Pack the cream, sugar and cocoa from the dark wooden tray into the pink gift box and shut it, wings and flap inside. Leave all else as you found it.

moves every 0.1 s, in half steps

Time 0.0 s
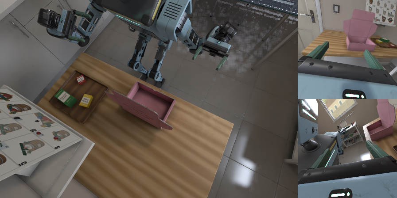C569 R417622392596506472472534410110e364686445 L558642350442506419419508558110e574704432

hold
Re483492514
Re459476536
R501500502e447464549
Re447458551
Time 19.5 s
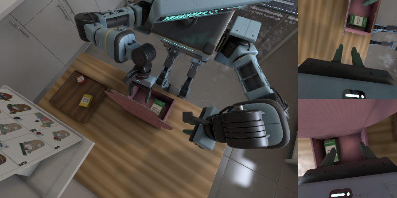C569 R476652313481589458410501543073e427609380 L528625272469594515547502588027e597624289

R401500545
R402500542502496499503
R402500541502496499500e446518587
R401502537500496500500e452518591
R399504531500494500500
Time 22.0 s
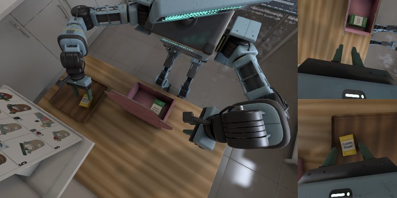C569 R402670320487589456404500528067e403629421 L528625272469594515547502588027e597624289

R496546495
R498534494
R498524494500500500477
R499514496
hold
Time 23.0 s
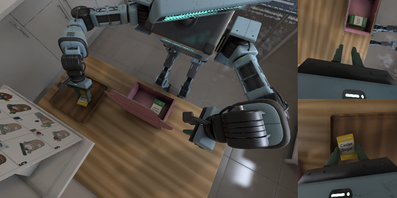C569 R402671319487589456404500528047e403630420 L528625272469594515547502588027e597624289

R541434510500504500500
R569446517500506500500
R587462522500506500500
R595472521502508499500
R599478518502508499500e508476479
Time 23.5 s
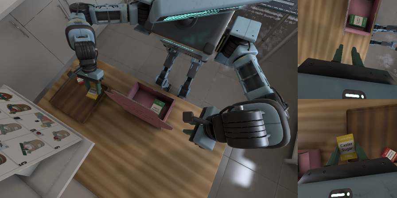C569 R423657324484589457406500534047e404624419 L528625272469594515547501588027e597624289

R601482513500508500500e512468471
R603486500499508498500
R601488486499508498500
R596494471502508499500
R593498457500508500500
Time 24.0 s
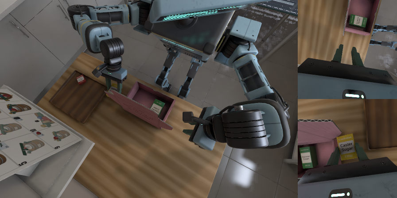C569 R448654322482589459408500540047e410616404 L528625272469594515547501588027e597624289

R591502449500508500500e549476410
R588504448500506500500e556478412
R582510450499506498500e554488421
R572516457499506498500
R551516471
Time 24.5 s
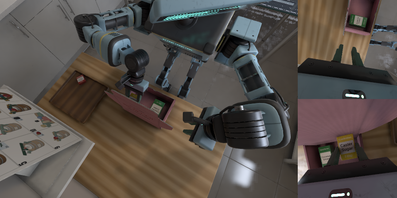C569 R472656308479589460411500546047e424612382 L528625272469594515547502588027e597624289

R530510484
R513504494
hold
R502500499
hold
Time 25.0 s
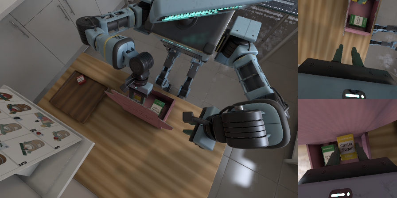C569 R475657307479589460411500546047e427613379 L528625272469594515547502588027e597624289

R500502500
R501510502
R501520504
R501538504
R501556504
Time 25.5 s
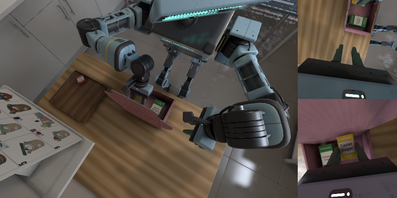C569 R476664308479589460411500546047e427615378 L528625272469594515547502588027e597624289

R501564504
R500558500
R500544500e501514496
R500530500e499508498
R500520500
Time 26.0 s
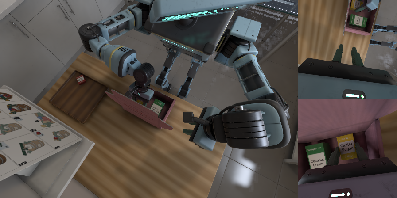C569 R476676308479589460411500546047e426621377 L528625272469594515547502588027e597624289

R500516500
R500508500500502500500
hold
hold
R500500500
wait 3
R500500500500500500513
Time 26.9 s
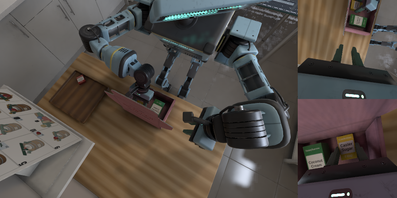C569 R476677308479589460412500547047e426622377 L528625272469594515547502588027e597624289

hold
hold
hold
hold
R500492500
R500480500
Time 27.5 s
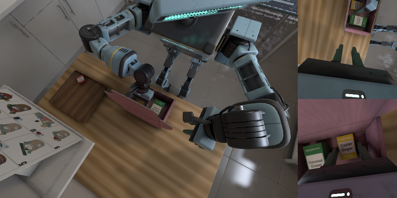C569 R476677308479589460412500547060e426622377 L528625272469594515547502588027e597624289

R500454500
R499430503500500500503
R486420509500502500500
R470422518502504499505
R443444531502508499500e473470547
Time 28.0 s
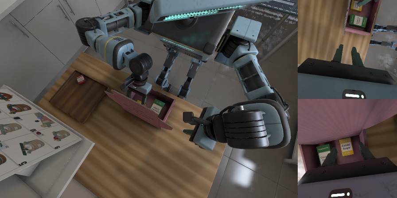C569 R472659310478589461412500548068e425614381 L528625272469594515547502588027e597624289

R419472543501514497500
R407492549501516497500
R407498549501516497503
R407502549504516499500
R409506551504518499500
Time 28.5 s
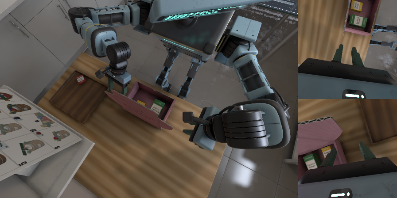C569 R448656322475590465420501560071e412615400 L528625272469594515547502588027e597624289

R407508551504518499500e468514576
R407508549503518497500e472514576
R407508549503518497500e477516573
R407510549502518499500e484516566
R407510549502518499500e486518568
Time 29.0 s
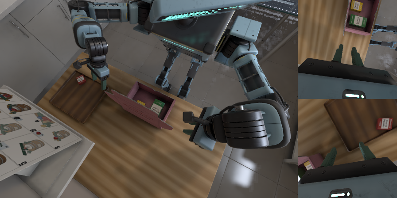C569 R423658336472592472431501573071e405620420 L528625272469594515547502588027e598624289

R407508549503518497500e490518564
R407508549503518497500e493518557
R408508547502518499500e496516552
R414508545502518499500e498516545
R421506543502516499500e500510538
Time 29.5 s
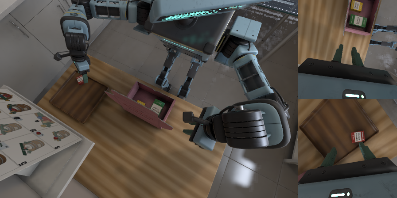C569 R398660349469593479444501583071e403625435 L528625272469594515547502588027e597624289

R441506532502512499500
R462502519502508499500
R480502509
hold
hold
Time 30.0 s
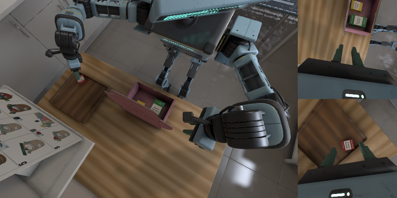C569 R388661354469593482450500587071e403626439 L528625272469594515547502588027e598624289

hold
R502508499500500500497
R499520498500500500492
R496538495
R496552493
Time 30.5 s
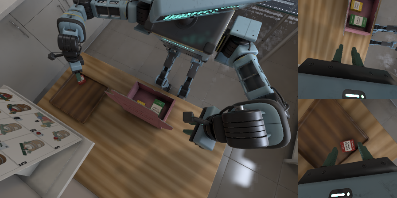C569 R388667353469593482450500587063e403627439 L528625272469594515547502588027e598624289

R496552493
R494544496
R495534497
R495522497500500500485
R497512499
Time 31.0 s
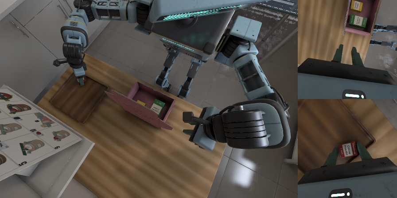C569 R386677352469593483450499587052e402631439 L528625272469594515547502588027e598624289

R499506498
hold
hold
R500502500499500498496
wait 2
R500492500
